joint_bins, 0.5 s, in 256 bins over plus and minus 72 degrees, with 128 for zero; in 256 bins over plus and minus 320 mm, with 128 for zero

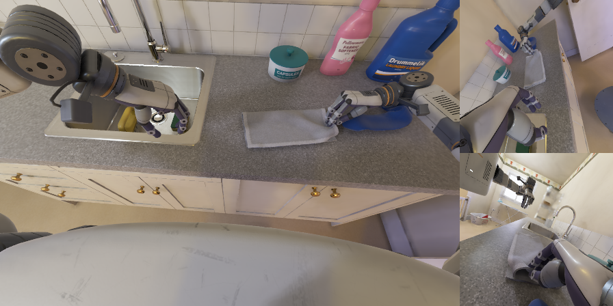R joints 61 54 -66 60 144 -91 -83, 528 -301 32, -24 50 -83, 10 87 49, 0, tips 15 39 125, 24 51 126, 5 51 126, -10 43 57, -22 41 52. L joints 98 73 -82 139 100 -64 6, 361 170 155, -2 5 -100, -47 88 5, 36, tips 15 -21 125, 24 -72 125, 6 -73 125, -10 -40 66, -21 -39 60. Torso joints 695. Base. Head 5 59. Camera 117 5 480, 51 4 -86, 8 -100 0

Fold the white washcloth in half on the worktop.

128 128 128 128 128 128 128 61 128 121 129 128 133 128 128 134 129 128 127 131 128 127 130 128 128 128 128 128 128 128 97 128 128 128 128 128 128 128 128 128 128 128 128 128 128 128 128 128 128 128 128 128
